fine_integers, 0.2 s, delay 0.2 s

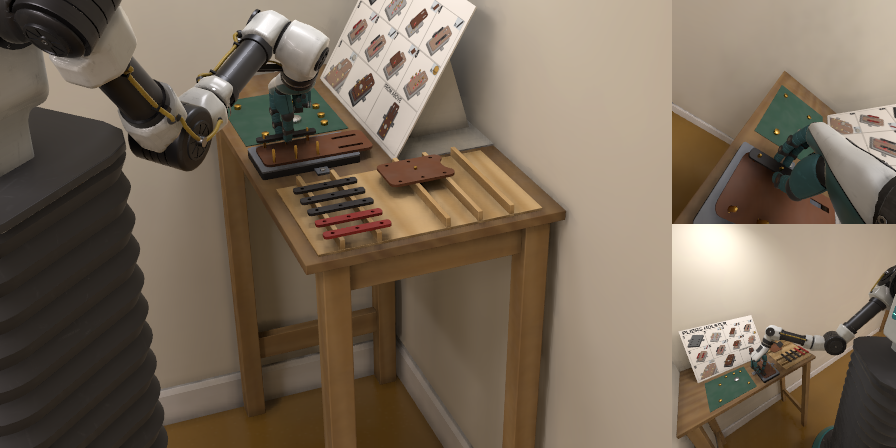R 593 -93 39, 1 2 -100, 71 71 3, 12, tips 14 32 124, 24 59 126, 6 60 126, -10 41 57, -22 42 52. Base. Camera -885 -1052 851, 75 44 -50, 48 -87 -4
59318,-9341,3890,11975,28980,394,1211,1447,3244,12434,2373,5904,12598,577,6007,12558,-1030,4145,5750,-2168,4156,5204,0,0,0

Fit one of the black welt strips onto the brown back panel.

59305,-9307,3065,11970,28983,398,0,1584,3976,12172,2293,5453,12466,561,5650,12427,-1048,4163,5741,-2131,4157,5186,1,2,0
